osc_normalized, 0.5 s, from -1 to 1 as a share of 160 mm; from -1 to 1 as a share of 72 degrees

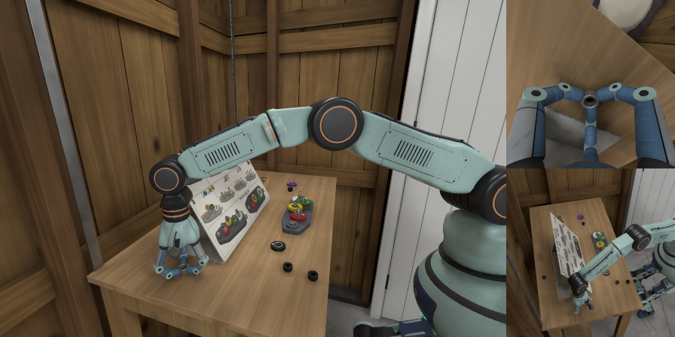R 602 227 0, 0 0 -100, 100 4 0, 19, tips 0 -18 131, 15 8 132, -15 9 131. Base. Camera 274 620 404, 33 -90 -29, -94 -34 -2

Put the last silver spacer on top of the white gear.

[0.000, 0.000, 0.059, 0.000, 0.000, 0.000, 0.94, 0.000, -0.016, 0.011, 0.010, 0.009, 0.007, -0.018, 0.006, 0.008, 0.000, 0.000, 0.000]
